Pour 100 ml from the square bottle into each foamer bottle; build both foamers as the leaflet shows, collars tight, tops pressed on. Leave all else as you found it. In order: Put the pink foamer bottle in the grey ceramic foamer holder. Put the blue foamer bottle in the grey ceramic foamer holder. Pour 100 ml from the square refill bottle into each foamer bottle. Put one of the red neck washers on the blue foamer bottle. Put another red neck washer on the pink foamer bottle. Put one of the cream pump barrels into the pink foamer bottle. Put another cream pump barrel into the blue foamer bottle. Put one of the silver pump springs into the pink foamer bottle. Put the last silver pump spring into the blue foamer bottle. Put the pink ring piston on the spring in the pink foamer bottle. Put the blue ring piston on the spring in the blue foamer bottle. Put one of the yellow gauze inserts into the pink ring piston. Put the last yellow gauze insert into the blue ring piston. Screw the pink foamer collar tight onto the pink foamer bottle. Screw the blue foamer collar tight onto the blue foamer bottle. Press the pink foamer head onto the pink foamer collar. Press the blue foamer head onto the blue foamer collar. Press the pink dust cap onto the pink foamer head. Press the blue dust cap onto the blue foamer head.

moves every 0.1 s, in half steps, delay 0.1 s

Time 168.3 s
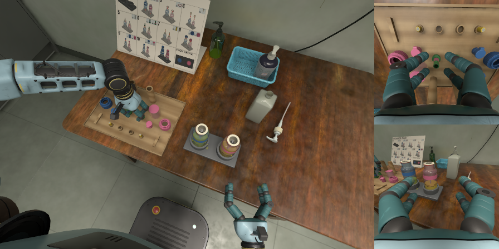C565 R547645263502507600600500498081t518451631i519549631m481549631r481451631e528609141 L452658333500600500407500535028t519523631i519478631m481477631r481523631e389574300

hold
hold
hold
hold
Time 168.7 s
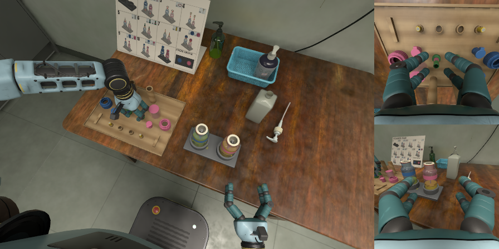C565 R547645263502507600600500498081t518451631i519549631m481549631r481451631e528609141 L452658333500600500406500535028t519523631i519478631m481477631r481523631e389574300

hold
hold
hold
hold
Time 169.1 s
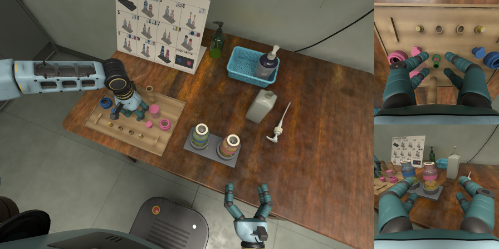C565 R547645263502507600600500498081t518451631i519549631m481549631r481451631e528609141 L452658333500600500406500535028t519523631i519478631m481477631r481523631e389574300

hold
hold
hold
hold
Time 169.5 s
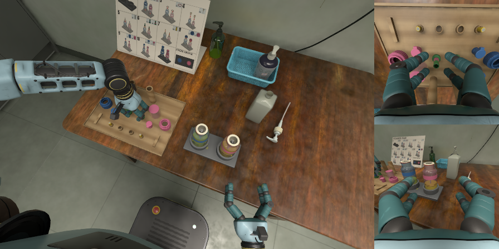C565 R547645263502507600600500498081t518451631i519549631m481549631r481451631e528609141 L452658333500600500406500535028t519523631i519478631m481477631r481523631e389574300

hold
hold
hold
hold
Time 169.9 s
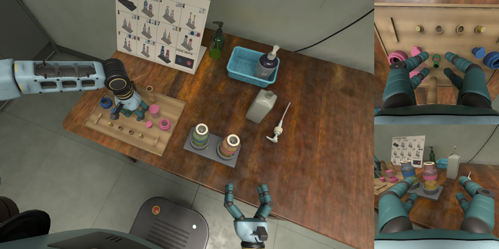C565 R547645263502507600600500498081t518451631i519549631m481549631r481451631e528609141 L452658333500600500406500535028t519523631i519478631m481477631r481523631e389574300

L501498498
hold
hold
L502514499t500497499i500505499m500504499r500495499
